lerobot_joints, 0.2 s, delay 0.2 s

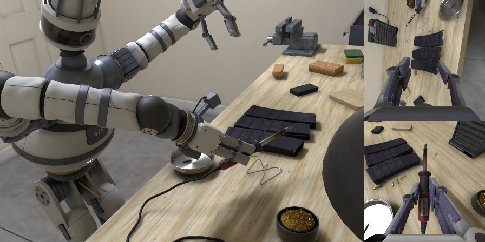R joints 147 33 44 84 -13 -30 126, 580 -85 86, 44 67 -59, 84 -54 2, 20. L joints 146 59 105 104 -72 -92 -34, 411 213 246, 56 -32 -77, -83 -12 -55, 60. Torso joints 402. Camera 853 -731 499, -48 76 -43, 86 50 -9
{"right_j1.pos": 147.0, "right_j2.pos": 33.0, "right_j3.pos": 43.7, "right_j4.pos": 83.7, "right_j5.pos": -13.1, "right_j6.pos": -30.0, "right_j7.pos": 126.2, "right_grip.pos": 17, "left_j1.pos": 145.9, "left_j2.pos": 58.7, "left_j3.pos": 104.5, "left_j4.pos": 104.2, "left_j5.pos": -72.1, "left_j6.pos": -91.5, "left_j7.pos": -34.4, "left_grip.pos": 50, "t1.pos": 402.3}

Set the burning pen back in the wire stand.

{"right_j1.pos": 144.0, "right_j2.pos": 32.7, "right_j3.pos": 43.1, "right_j4.pos": 84.3, "right_j5.pos": -12.9, "right_j6.pos": -27.2, "right_j7.pos": 124.7, "right_grip.pos": 0, "left_j1.pos": 145.8, "left_j2.pos": 58.7, "left_j3.pos": 104.5, "left_j4.pos": 104.1, "left_j5.pos": -72.0, "left_j6.pos": -91.5, "left_j7.pos": -34.4, "left_grip.pos": 50, "t1.pos": 402.3}
